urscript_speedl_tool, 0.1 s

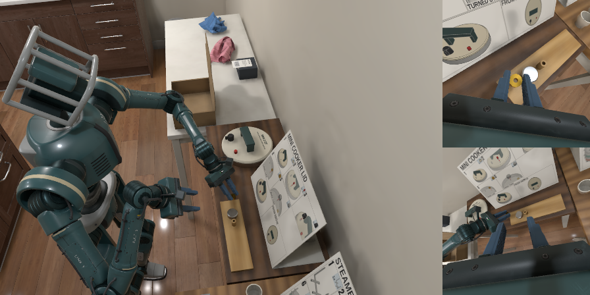R -126 881 623, 63 69 36, 14 36 -92, 40. L -9 1119 814, 49 72 -50, -68 -5 -73, 23. Base. Camera 1196, -3 72 69, 100 5 0

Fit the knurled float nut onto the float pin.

speedl(in_tool([0.000, 0.000, 0.000, 0.00, 0.00, 0.00]), a=5) # right
rq_move(163) # right
speedl(in_tool([0.122, 0.093, -0.146, -0.74, 0.51, -1.20]), a=5) # left
rq_move(253) # left
set_base([0.000, 0.000, 0.00])
